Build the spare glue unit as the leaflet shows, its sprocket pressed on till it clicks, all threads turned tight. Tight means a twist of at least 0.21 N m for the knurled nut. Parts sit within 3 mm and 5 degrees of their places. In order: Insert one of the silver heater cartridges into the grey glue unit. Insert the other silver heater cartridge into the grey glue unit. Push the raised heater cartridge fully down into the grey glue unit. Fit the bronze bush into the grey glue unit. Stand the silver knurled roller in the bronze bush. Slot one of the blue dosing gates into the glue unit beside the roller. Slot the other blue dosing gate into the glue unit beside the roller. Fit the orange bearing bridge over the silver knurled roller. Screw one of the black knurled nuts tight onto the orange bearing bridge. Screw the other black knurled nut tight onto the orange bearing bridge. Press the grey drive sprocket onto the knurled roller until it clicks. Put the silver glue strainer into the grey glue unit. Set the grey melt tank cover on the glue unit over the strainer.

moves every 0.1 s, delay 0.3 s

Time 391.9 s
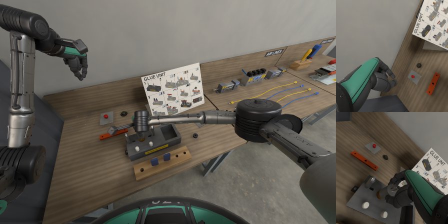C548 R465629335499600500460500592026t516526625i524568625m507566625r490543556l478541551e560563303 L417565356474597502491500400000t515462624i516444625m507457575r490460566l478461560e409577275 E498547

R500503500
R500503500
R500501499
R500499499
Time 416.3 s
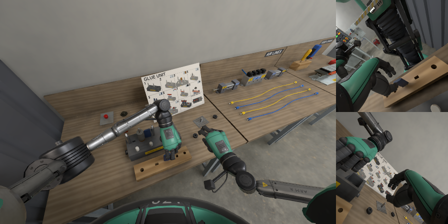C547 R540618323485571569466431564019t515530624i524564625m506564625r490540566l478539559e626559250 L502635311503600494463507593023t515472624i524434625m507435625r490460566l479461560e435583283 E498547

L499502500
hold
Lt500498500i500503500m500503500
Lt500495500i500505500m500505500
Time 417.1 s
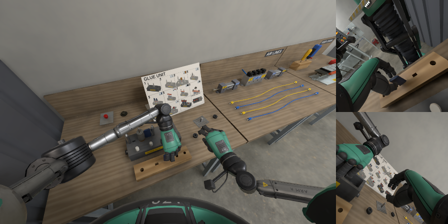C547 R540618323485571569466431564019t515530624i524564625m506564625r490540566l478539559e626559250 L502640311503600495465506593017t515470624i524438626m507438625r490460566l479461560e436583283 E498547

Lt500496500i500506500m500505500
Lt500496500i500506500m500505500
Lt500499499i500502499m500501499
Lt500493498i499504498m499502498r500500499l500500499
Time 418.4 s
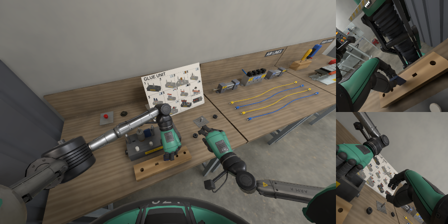C547 R540618323485571569466431564019t515530624i524564625m506564625r490540566l478539559e626559250 L502640311503600495464506593003t515464624i524446626m507445625r490460561l479461555e436583283 E498547

L500485501r500499498l500499498
L500480500
L500478500500499500500
L499475500500496500500r500499499l500499499
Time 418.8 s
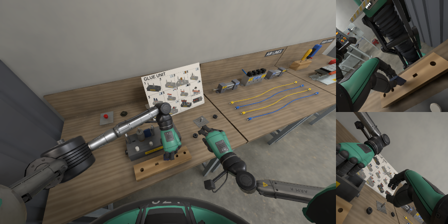C547 R540618323485571569466431564019t515530624i524564625m506564625r490540566l478539559e626559250 L502637312503600495465506593003t515464624i523446626m506445625r490459558l479460553e435583283 E498547

L498472501500493500500e487491504
L497473502500488501500e482488505
L496477502500483501500r499499499l500499500e480492500
L495479502500481500500
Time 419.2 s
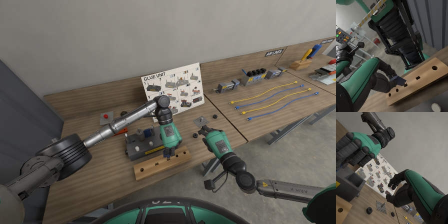C547 R540618323485571569466431564019t515530624i524564625m506564625r490540566l478539559e626559250 L502628312503600495461506592003t515464624i523446626m506445625r490458557l478459551e433581284 E498547

L495478502500481500500
L495478502500482501500
L496479503500482501500
L496479503500481501500
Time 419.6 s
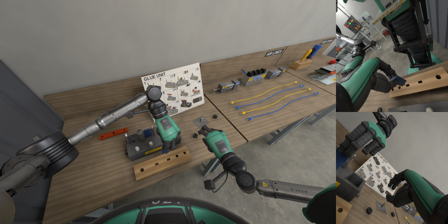C547 R540618323485571569466431564019t515530624i524564625m506564625r490540566l478539559e626559250 L500617313503600496437505577003t515464624i523446626m506445625r490457556l478458551e423578283 E498547

L496479502500481501500
L496478502500481500500
L495478503500481500500
L494479503500482501500
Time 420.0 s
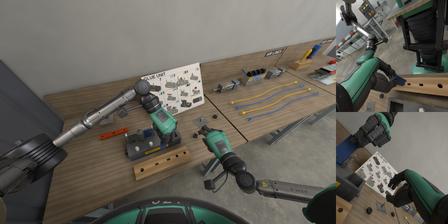C547 R540618323485571569466431564019t515530624i524564625m506564625r490540566l478539559e626559250 L498608314502600497418504556003t515464624i523446626m506445625r490457556l478458551e417577280 E498547

L494481503500482501500e490499493
L493483505501481501500
L490486506501481501500
L488488508500481500500
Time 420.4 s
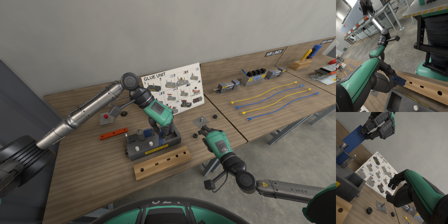C547 R540618323485571569466431564019t515530624i524564625m506564625r490540566l478539559e626559250 L496599315502600497406503535003t515464624i523446626m506445625r490457556l478458551e412576278 E498547

L486491509500482500500
L483494510501482501500
L481496511501481501500
L480497513501481500500
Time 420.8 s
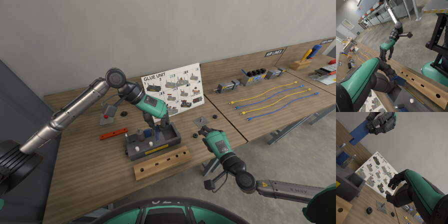C547 R540618323485571569466431564019t515530624i524564625m506564625r490540566l478539559e626559250 L491594318502600498400502506003t515464624i523446626m506445625r490457556l478458551e407575275 E498547

L480499513500482500500
L479500513500482500500
L479500513501481500500
L479499513501481501500
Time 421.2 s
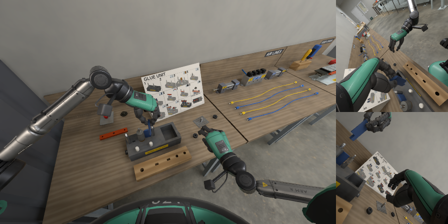C547 R540618323485571569466431564019t515530624i524564625m506564625r490540566l478539559e626559250 L483593323502600499402502478003t515464624i523446626m506445625r490457556l478458551e400573269 E498547

L479499513500481501500
L479499513501482500500
L479499513501482500500
L480501513501481500500
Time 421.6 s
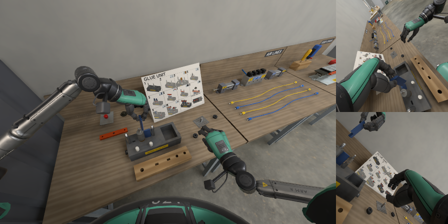C547 R540618323485571569466431564019t515530624i524564625m506564625r490540566l478539559e626559250 L473593329501600500412501452003t515464624i523446626m506445625r490457556l478458551e395571264 E498547

L482502512501481501500
L484504510500481501500
L486505509500481500500
L488507508501482500500
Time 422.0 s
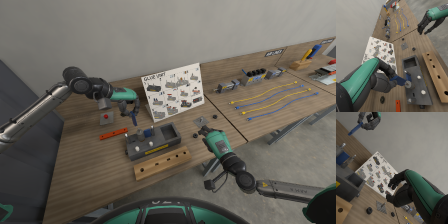C547 R540618323485571569466431564019t515530624i524564625m506564625r490540566l478539559e626559250 L463593335501600501432502427003t515464624i523446626m506445625r490457556l478458551e391569259 E498547

L491509506501482500500
L493512504501481500500
L495513503501481500500
L495514503501481500500
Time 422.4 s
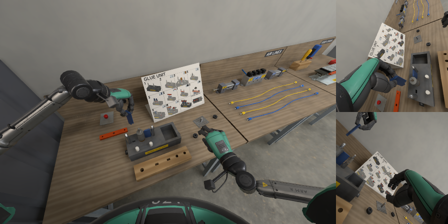C547 R540618323485571569466431564019t515530624i524564625m506564625r490540566l478539559e626559250 L458596338500600502452502412003t515464624i523446626m506445625r490457556l478458551e390570257 E498547

L495514503501482500500
L496514503501482500500
L496514502501481500500
L496514502501481500500
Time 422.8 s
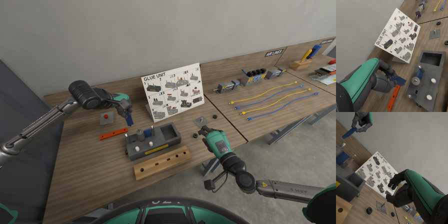C547 R540618323485571569466431564019t515530624i524564625m506564625r490540566l478539559e626559250 L455603340500600503482503402003t515464624i523446626m506445625r490457556l478458551e392574255 E498547

L496514503501481500500
L496515503501481500500
L496515502501482500500
L496514502501483500500
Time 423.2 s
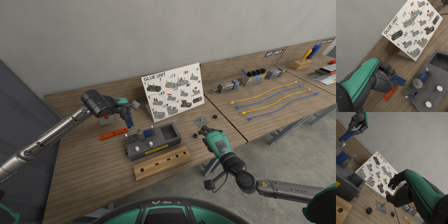C547 R540618323485571569466431564019t515530624i524564625m506564625r490540566l478539559e626559250 L454609341500600504507504400003t515464624i523446626m506445625r490457556l478458551e395578255 E498547

L497515501500484500500
L499516498500488500500
L501517495500493500500
L502516494500496500500
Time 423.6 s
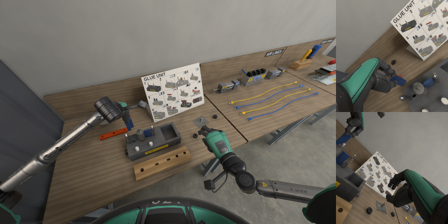C547 R540618323485571569466431564019t515530624i524564625m506564625r490540566l478539559e626559250 L452617342499600504536504407003t515464624i523446626m506445625r490457556l478458551e402585256 E498547

L503515493
L502508496e498500498
L500502498
hold
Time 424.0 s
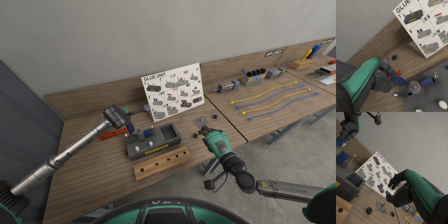C547 R540618323485571569466431564019t515530624i524564625m506564625r490540566l478539559e626559250 L453624340499600504543504410003t515464624i523446626m506445625r490457556l478458551e405588254 E498547

hold
hold
hold
hold
L504502497500501500500
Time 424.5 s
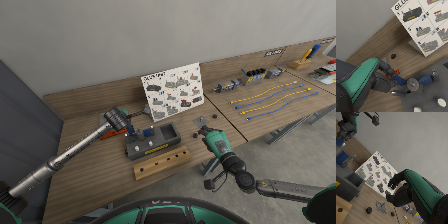C547 R540618323485571569466431564019t515530624i524564625m506564625r490540566l478539559e626559250 L453625339499600504543504410003t515464624i523446626m506445625r490457556l478458551e404587254 E498547

L507505493500502499500
L507504490500502499500
L505501490
L505500490
L504500490
L502500494
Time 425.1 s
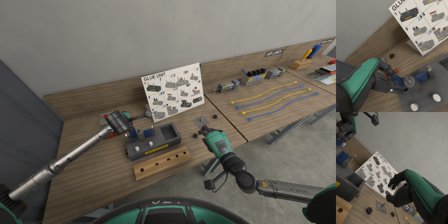C547 R540618323485571569466431564019t515530624i524564625m506564625r490540566l478539559e626559250 L455626336500600504540504409003t515464624i523446626m506445625r490457556l478458551e404588252 E498547

hold
L500499500
hold
hold
